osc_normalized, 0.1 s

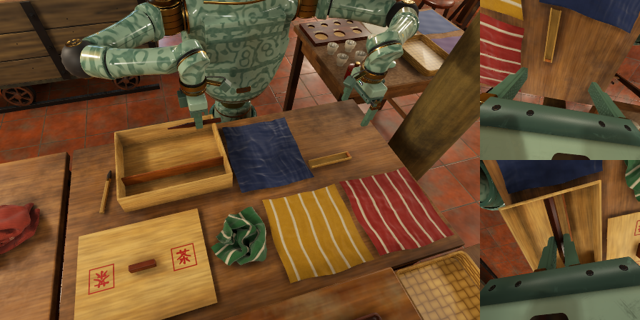R 403 -221 210, 1 0 -100, 100 -1 1, 14. L 473 267 208, -1 0 -100, -100 0 1, 110. Base. Camera 1003 -285 813, -57 19 -80, 28 96 3

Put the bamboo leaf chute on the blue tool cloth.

[0.000, -0.002, -0.030, 0.000, 0.000, 0.000, 0.82, -0.002, 0.005, -0.033, 0.000, 0.000, 0.000, -1.00, 0.000, 0.000, 0.000]
